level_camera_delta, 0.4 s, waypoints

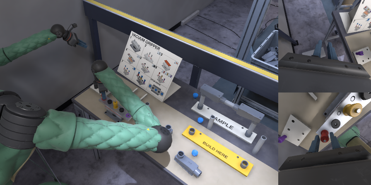R -209 1053 986, 0 100 0, 26 0 -97, 34. L -374 995 1405, 66 70 26, 37 -1 -93, 19. Camera 1153, 0 72 69, 100 0 0

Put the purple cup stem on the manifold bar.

R497468510500484500500 L500500500500500500500
